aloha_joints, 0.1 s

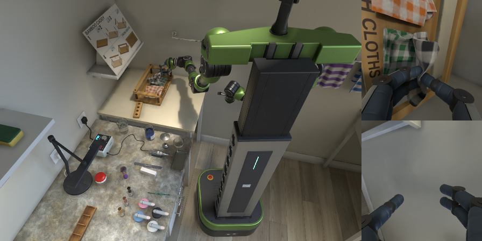R joints -56 -4 113 -21 -101 66, 433 22 123, 85 -23 -47, 45 -12 88, 59, tips 0 -39 145, 12 38 147, -12 37 146. L joints 10 32 54 -83 -64 -89, 699 514 116, 18 64 -74, 20 72 67, 0, tips 0 7 143, 12 -7 145, -12 -8 145. Torso joints 651. Base. Camera -855 403 1219, 68 -2 -73, -2 -100 0
[0.172, 0.560, 0.948, -1.448, -1.120, -1.561, 0.00, 0.000, 0.007, 0.143, 0.012, -0.007, 0.145, -0.012, -0.008, 0.145, -0.977, -0.078, 1.977, -0.372, -1.756, 1.149, 0.47, 0.000, -0.039, 0.145, 0.012, 0.038, 0.147, -0.012, 0.037, 0.146, 0.651, 0.000, 0.000, 0.000]

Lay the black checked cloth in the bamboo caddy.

[0.143, 0.548, 0.920, -1.475, -1.147, -1.517, 0.00, 0.000, -0.001, 0.139, 0.012, -0.001, 0.142, -0.012, 0.000, 0.142, -0.977, -0.078, 1.976, -0.372, -1.756, 1.148, 0.47, 0.000, -0.039, 0.145, 0.012, 0.038, 0.147, -0.012, 0.038, 0.146, 0.651, 0.000, 0.000, 0.000]
